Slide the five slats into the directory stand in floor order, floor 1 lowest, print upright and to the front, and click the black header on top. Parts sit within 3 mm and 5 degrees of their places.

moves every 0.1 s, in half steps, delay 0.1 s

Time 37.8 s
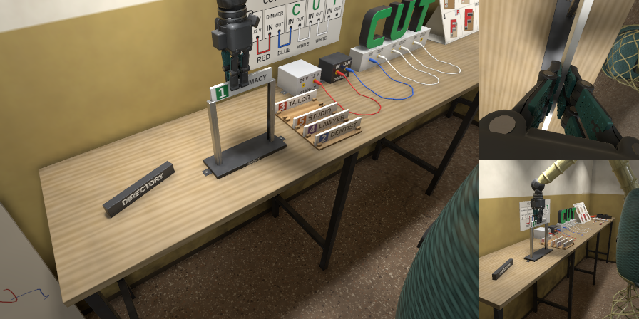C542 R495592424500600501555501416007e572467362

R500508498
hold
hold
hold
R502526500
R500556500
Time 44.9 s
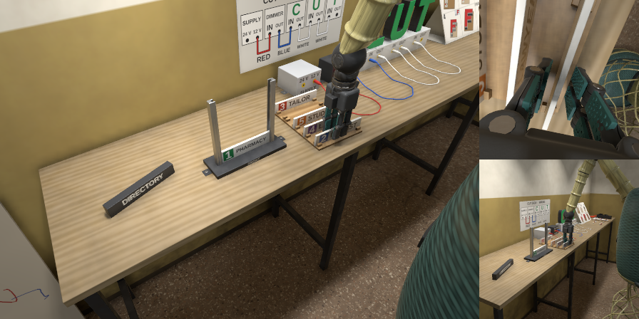C542 R568646442499600500550500413030e594477404

hold
hold
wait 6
R500500498
hold
hold
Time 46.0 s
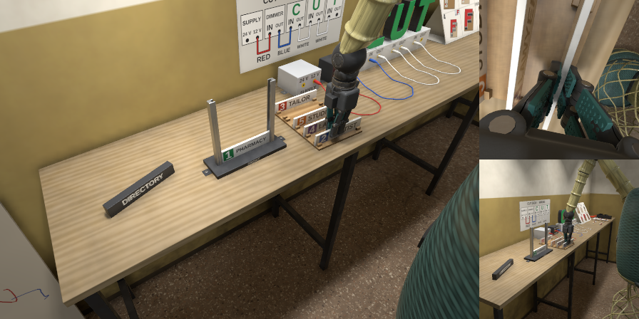C542 R568646442499600499550500413007e594477404

R500500500
R500496500
R500474500
R500446500502500500500
R498420498508500505500
R492404497515500509500
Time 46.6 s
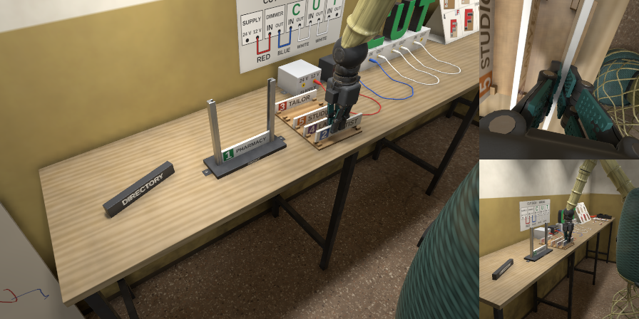C542 R568640442499600500550501413007e597473400

R480400494525500516500
R466404493533498521500
R451410490532498523500
R441416487525498520500
R433424485513498515500
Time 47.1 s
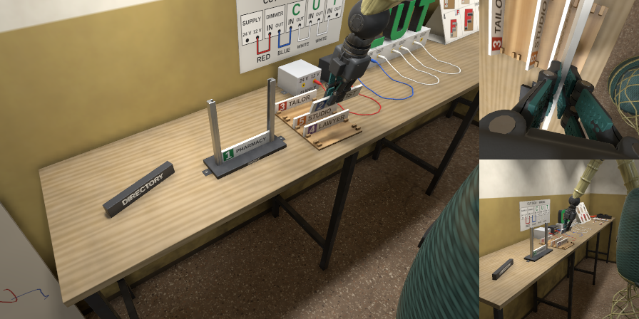C542 R561614441483596524548529417007e607457375

R427430484505498510500e506482442
R421436482502496506500
R415440479498496506500
R413446479498498506500
R413452479498498506500
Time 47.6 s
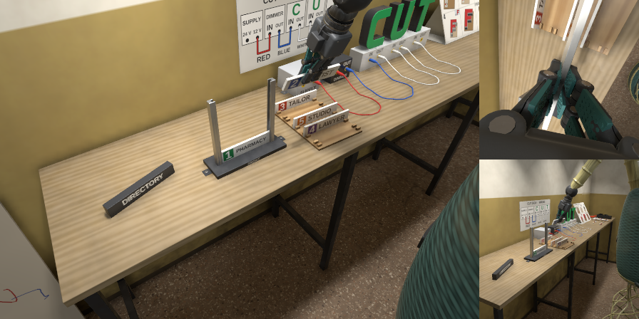C542 R540594436475592529547538420007e607452358

R409458479496496506500
R407462477492496501500
R406470477485496493500e450514498
R406480477479498484500e429522507
R404498475474498474500
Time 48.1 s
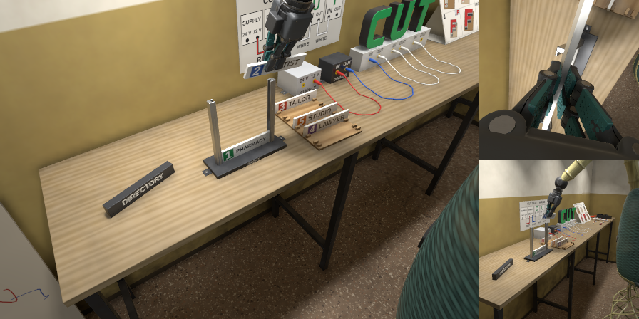C542 R515583430474594522549533419007e599453354

R412514475472498468500
R437530483476498470500
R467536491484498479500
R488524497493500491500
hold
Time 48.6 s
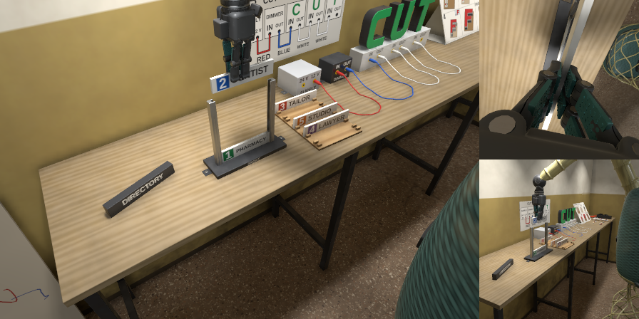C542 R496587425499600500555501416007e575464361

R502498498
hold
R500502500
R500510502
R500518500
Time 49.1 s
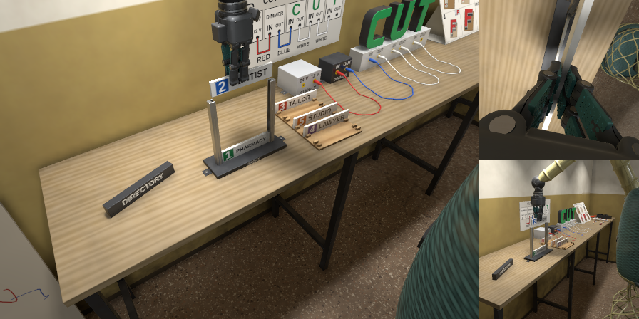C542 R495589424499600500555500416007e574465362

R500524500
R500530500
R500550500e477518510
R502570500e469526516
R500584500e464530523
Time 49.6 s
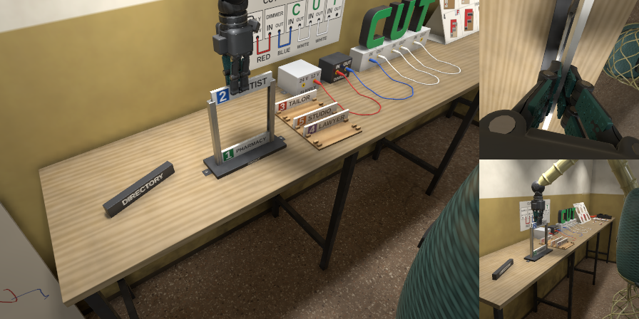C542 R495597425499600500555500416007e571468365

R500588500e462534527
R500588500e462536529
R502588500e462540529
R500582500
R500572500
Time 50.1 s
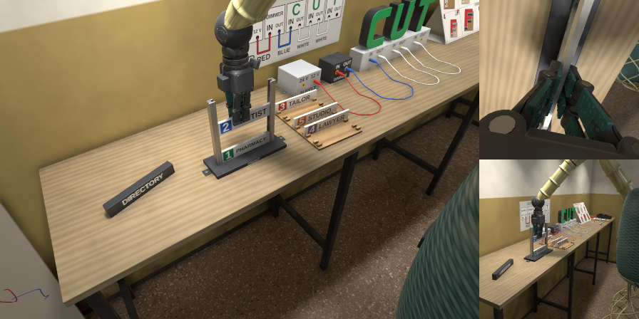C542 R495621425499600499554500416007e561478372

R502550500
R502528500
R502512500
hold
hold
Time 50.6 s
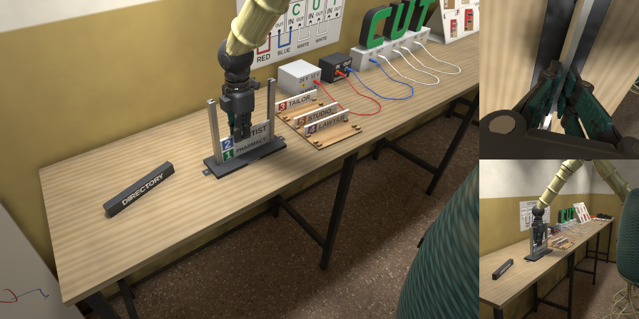C542 R495634425499600500554500416007e556484377

R500500500500500498523
hold
hold
hold
R500494500
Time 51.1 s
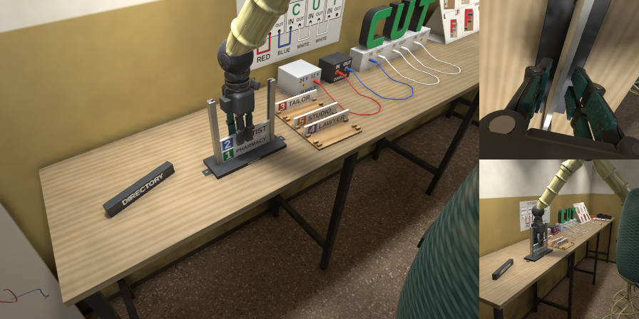C542 R495634425499600500554500416030e555484377

R500472500
R500446500
R500420498
R500404498502500502500e541454463
R500396502507500511500e554444456
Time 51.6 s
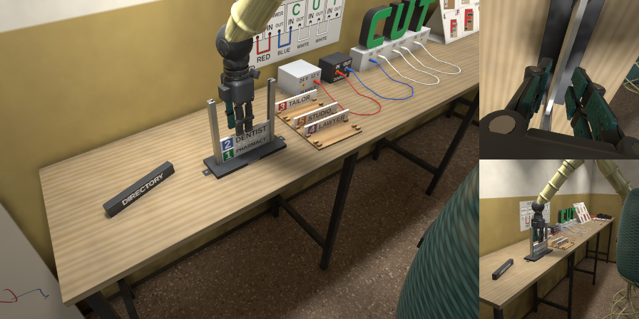C542 R495623425500600500554500416031e560479373

R501396508514502521500e570438455
R511400519522502532500e585436458
R520408532525500536500e593442465
R532422553526502532500e588454481
R545442568522504522500e572468500
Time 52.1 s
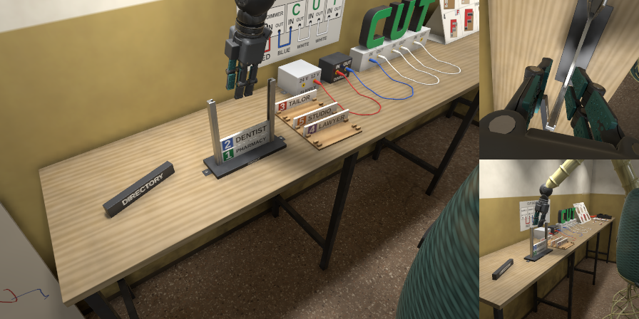C542 R497595429477596516551526418030e580462362

R552470578515502511500e551484518
R556494581510502501500e530498530
R558512583508504497500e517506541
R556524581506504496500e507512545
R554536578504502496500
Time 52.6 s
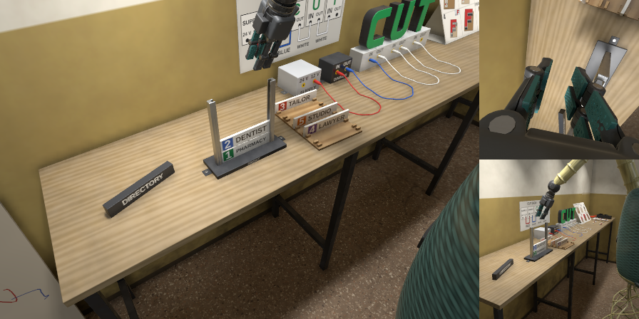C542 R512589450469590530546541421031e594459368

R552544576504502494500
R552550574506504494500
R549554570504504496500
R549560566502504494500
R547566564499502492500
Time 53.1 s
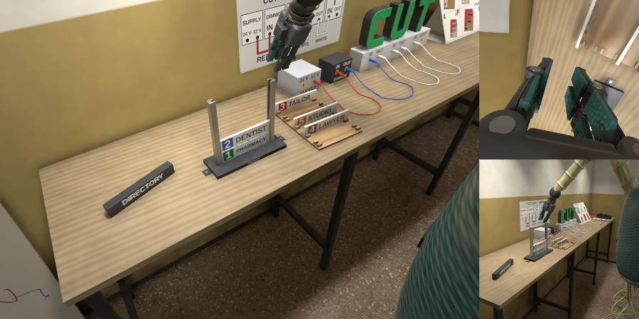C542 R527601471473590533545543422030e595465384

R542572559489502487500
R540576553477502480500e480558577
R537584545468502475500e473572584
R529584536462502475500e473582588
R518572523465502479500
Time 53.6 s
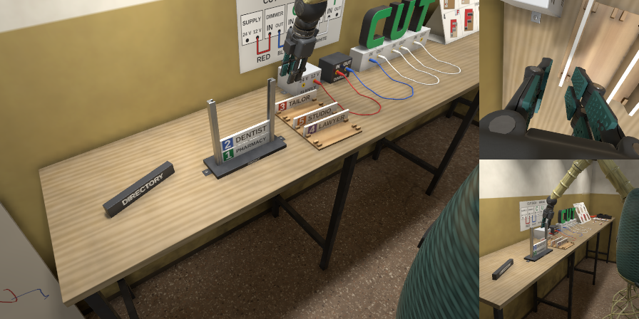C542 R538622487487597519549522416030e592480405

R509554511477500484500
R504526500489500491500
R500506498
hold
hold
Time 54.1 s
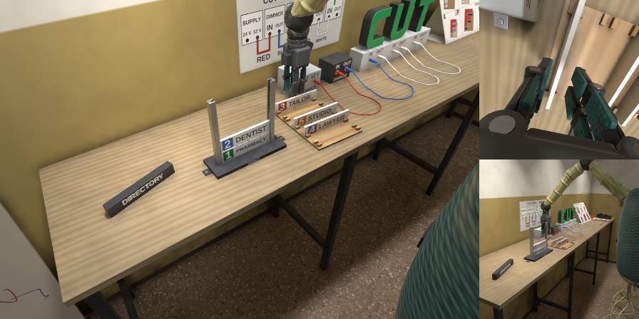C542 R541634490499600499550499413030e587493417

R500516500
R498532498
R498540498
R500538500
R500532500
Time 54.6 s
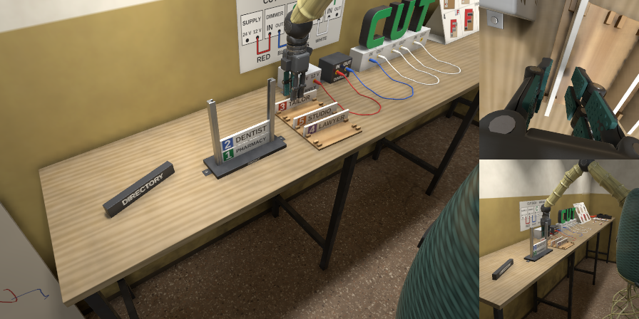C542 R541640490499600499550500413030e586496419

R500524498
R500512498
hold
hold
R500500498502500500470
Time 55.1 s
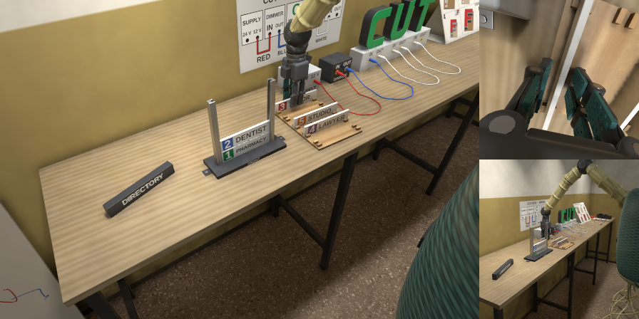C542 R541645490499600499550500413031e585499422

hold
hold
R500498500
hold
hold
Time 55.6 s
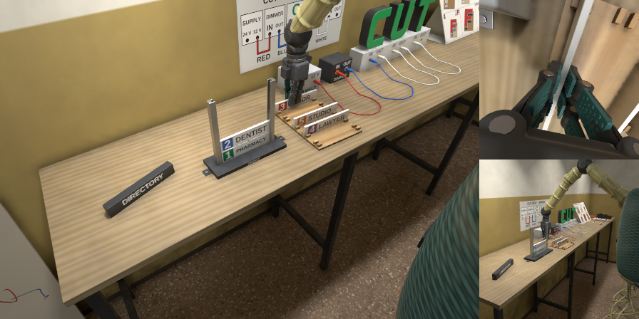C542 R541645490499600500550500413007e584499421

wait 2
R500470500
R498438498502500502500
R491414487512500507500
R484402477523498514500
R469404460534498523500
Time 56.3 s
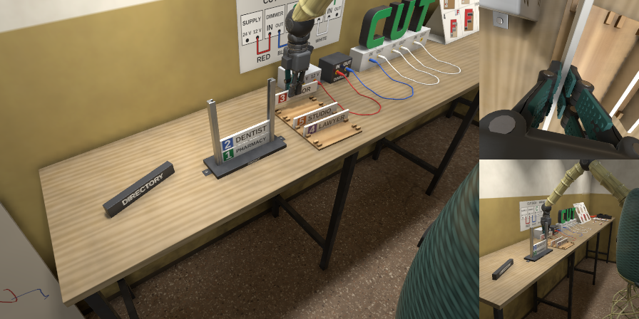C542 R541634489497600504549505413007e588491416

R458414445540498527500
R453424436534498525500
R451430432523498520500
R449436428509498513500
R450438426499496508500e503464430
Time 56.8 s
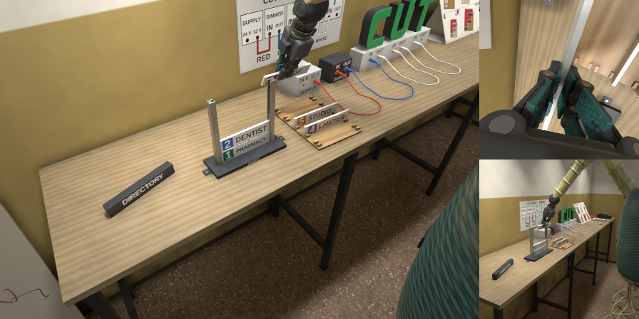C542 R529611474475591534546541421007e591469390

R446438424496496506500e503468434
R444442423494496504500
R444446421492496501500
R444450419490496499500
R444452417485496493500
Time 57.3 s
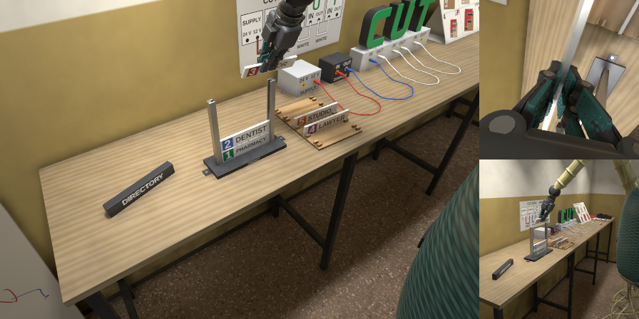C542 R515594453470590531546542422007e592461371

R442456415477498482500
R440468413470498472500
R442484415467498465500e433524483
R455510434470498468500e430532499
R473528462480498474500
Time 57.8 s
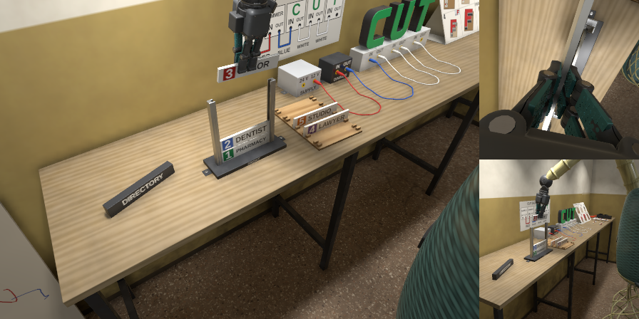C542 R499584430488599510553515416007e582461359

R489524483487498485500
R498508496
hold
hold
R498510500
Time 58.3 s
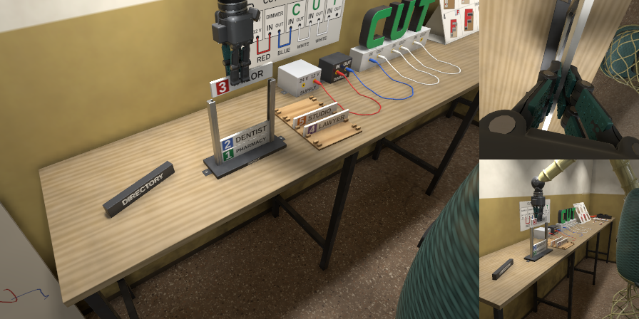C542 R496589425500600500555500416007e574465361

R498520500
R500526500
R500530500
R500550500
R500572500
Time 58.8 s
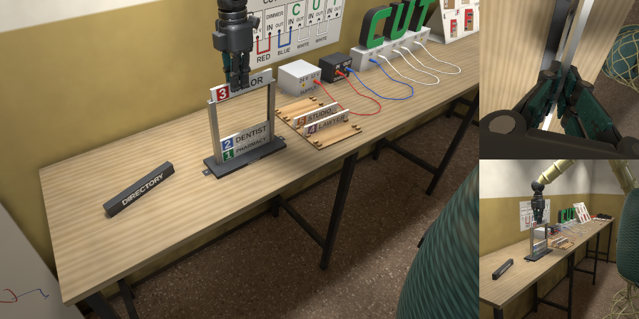C542 R495594425500600500555500416007e572467363

R500584500
R500584500e462532521
R500580500502500502500e462532519
R500570498
R500552498
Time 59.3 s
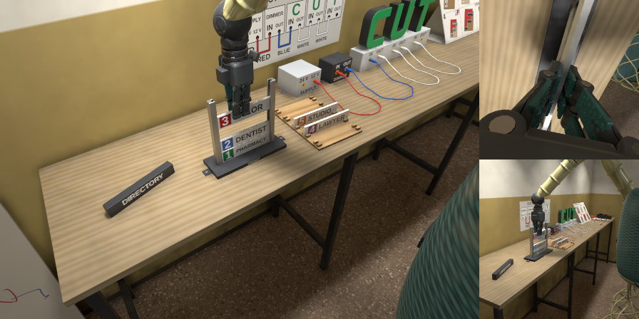C542 R495616425500600500555500416007e562475370

R500530500
R500512500
hold
hold
R500502500500500500523
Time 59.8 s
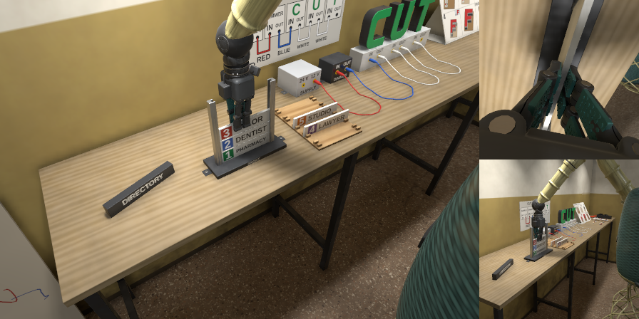C542 R495624425499600500555501416007e559479373

hold
hold
hold
R500484498
R500460498
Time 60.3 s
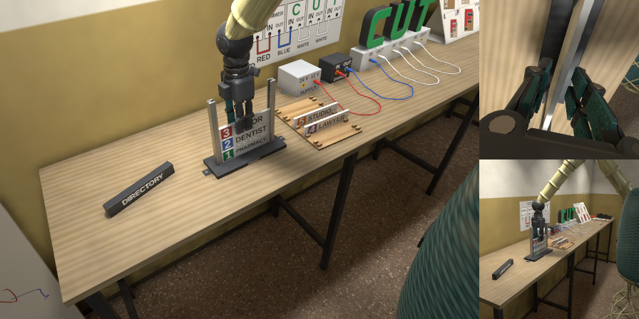C542 R495624425499600500555501416031e559479373

R500432500502502504500
R502410502507502513500
R508400505516500521500e570440449
R517400509524500532500e589434443
R531406516525502536500e602436454
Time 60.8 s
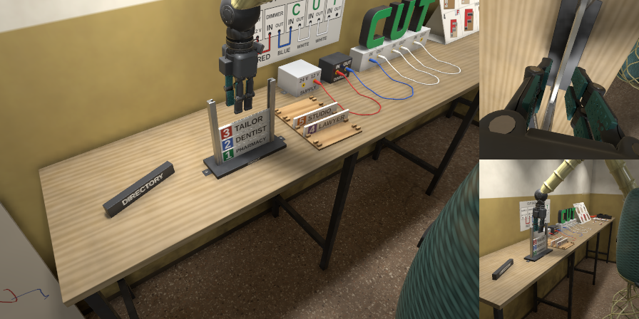C542 R496605426490599507554511416030e571468365

R550418526524502530500
R570442533519502519500
R581468536512502507500
R587490541506504498500
R589510543504504496500
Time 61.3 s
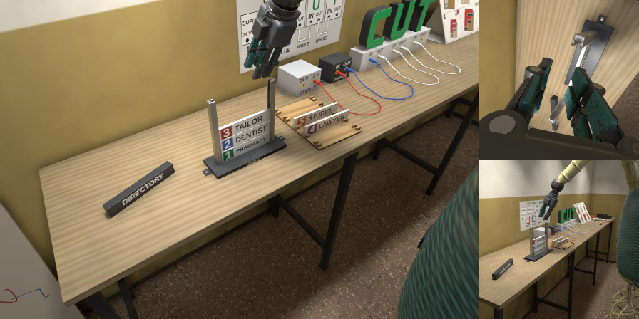C542 R512586433468591526547539420030e597455357

R589528539504502494500
R587540539503502492500
R581548536502504494500
R578556534504504494500
R574562532503504492500
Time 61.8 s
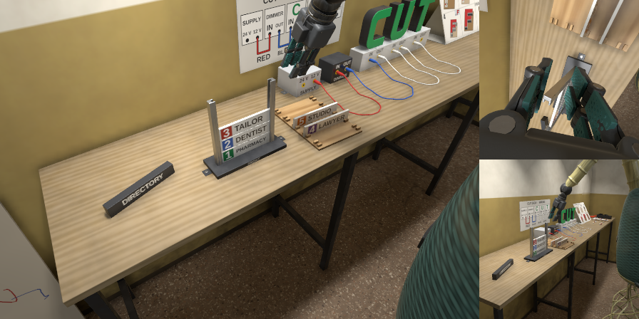C542 R536594444473591530546540420030e606454365

R568568529499504492500
R564576527493502487500
R558580525485502483500e473534568
R549588520476502478500e466544580
R539592515466502475500e465558594
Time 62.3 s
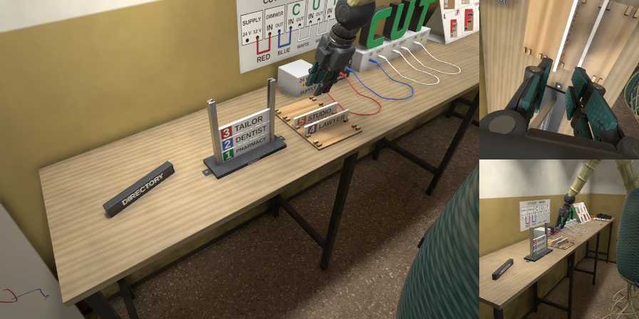C542 R553611451480594527547533418030e604460381

R527582510467502479500e467558586
R518566505475502484500e471550564
R508542499485500491500e479534541
R500516496494500496500e489514515
Re496502502
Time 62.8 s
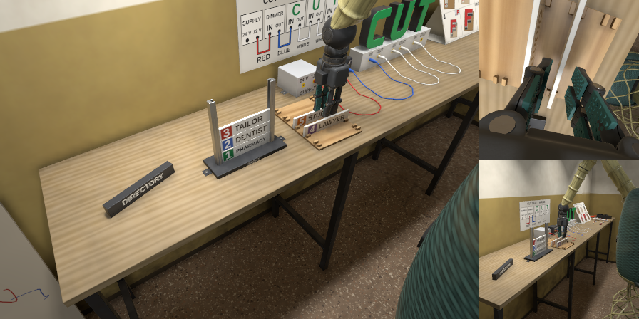C542 R562634454498600500549501413031e597474401

hold
hold
R500516500
R498532500
R498540500
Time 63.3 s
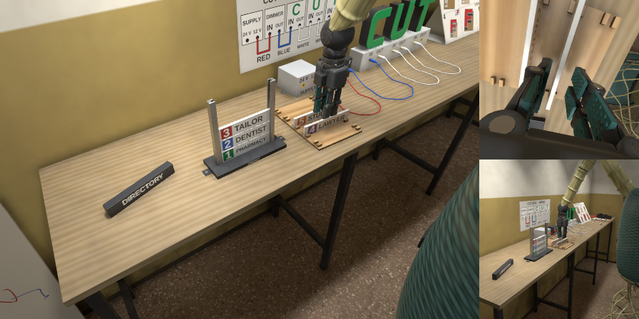C542 R562635454499600500549500413030e596475402

R498540500
R500532498
R500522498
R500512498
hold
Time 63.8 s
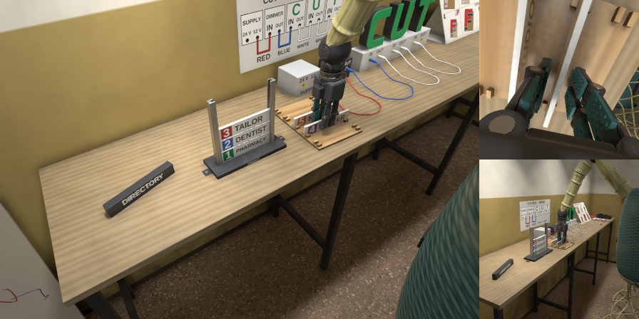C542 R561645454499600500549500413030e592481407

hold
R500500500500498500470
R500500500
hold
hold
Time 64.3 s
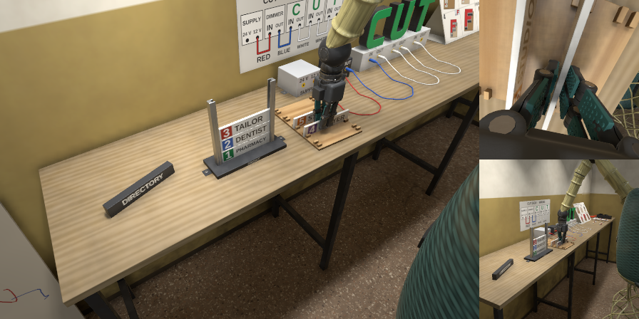C542 R561646454499600500550500413008e592481408

hold
hold
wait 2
R498470498
R498440500502500502500
R500414500510500507500e531444440
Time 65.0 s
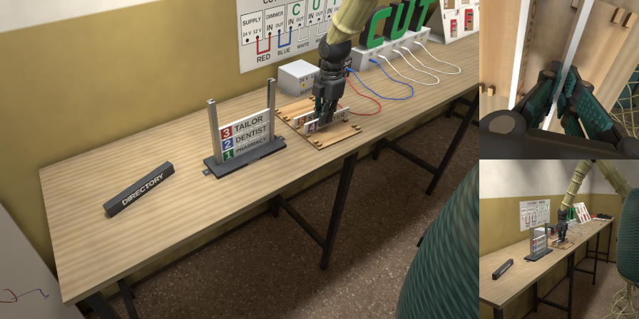C542 R561641454499600500550501413007e593480406

R498398498519500511500e536432419
R492394495529500516500e543430405
R486396495535500521500
R478396494533498521500
R469396490525498516500
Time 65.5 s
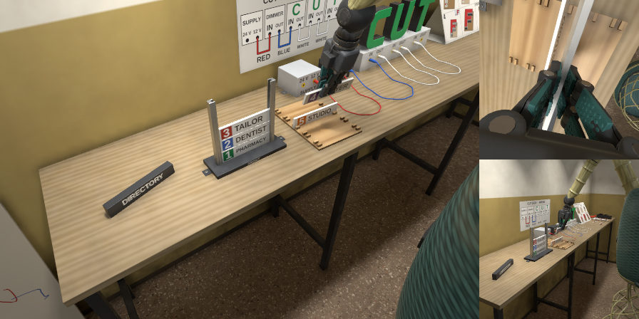C542 R559614453484596524548529417007e604462384

R459402483513498511500
R448410478506498506500
R438422473500498504500
R426432468498498506500
R417448464496496506500e492494467
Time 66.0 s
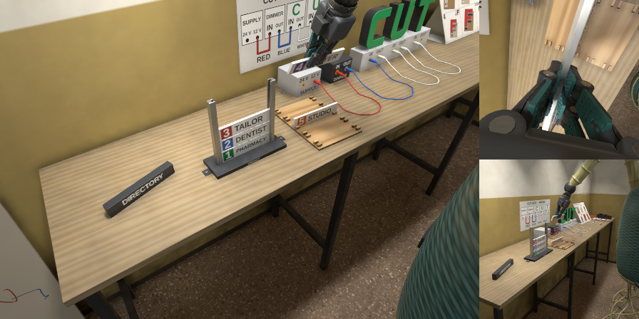C542 R545589448476592532547540421007e611452362

R409458459496496506500e480498474
R405474459496496506500e471502486
R403488456492496503500e460508495
R403502456484496495500e444516504
R403510456479496486500
